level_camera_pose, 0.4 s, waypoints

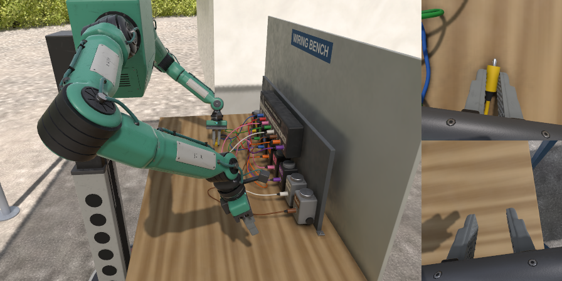R 103 581 661, 42 91 3, 8 0 -100, 36. L 17 740 1498, -4 91 -42, -100 0 8, 14. Base. Camera 755, -1 44 90, 100 2 0
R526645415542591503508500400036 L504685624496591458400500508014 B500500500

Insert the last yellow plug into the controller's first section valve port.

L509648623514591461406500466000
